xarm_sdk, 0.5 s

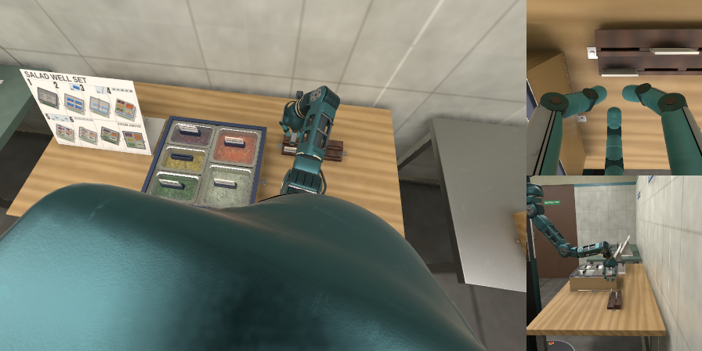R 555 168 129, -1 0 -100, -16 -99 0, 22, tips 0 -19 152, 17 10 153, -17 10 153. Base. Camera 82 29 846, 35 20 -91, 49 -87 0
arm.set_servo_cartesian([555.1, 168.0, 128.9, -179.9, 0.8, -9.1])
arm.set_gripper_position(128)
arm.move_thumb(0.0, -19.1, 152.5)
arm.move_index(17.3, 10.0, 152.9)
arm.move_middle(-16.7, 9.6, 152.7)
base.move(0.0, 0.0, 0.0)

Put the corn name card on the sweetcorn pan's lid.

arm.set_servo_cartesian([562.6, 160.8, 98.8, -179.9, 0.0, -9.1])
arm.set_gripper_position(130)
arm.move_thumb(0.0, -19.5, 152.6)
arm.move_index(17.5, 9.6, 153.1)
arm.move_middle(-16.4, 10.0, 152.8)
